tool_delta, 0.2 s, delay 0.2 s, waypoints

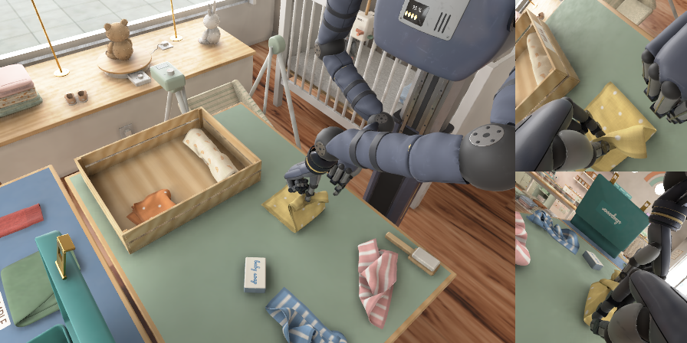R 246 751 649, -33 89 -32, -63 -46 -63, 0, tips 14 41 124, 17 52 126, 6 44 67, -10 42 60, -21 40 54. L 156 721 596, 15 95 -29, 57 -32 -76, 0, tips 15 -50 123, 16 -65 124, 7 -45 63, -11 -43 56, -22 -42 51. Base. Camera 1604, 2 72 69, 100 -3 0

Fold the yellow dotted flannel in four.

R500500500500500500501t501505498i501495499m500500501r500500500l500500500 L497473501476494508501t502487494i502514495m500500500r500500500l501501500 B499500501
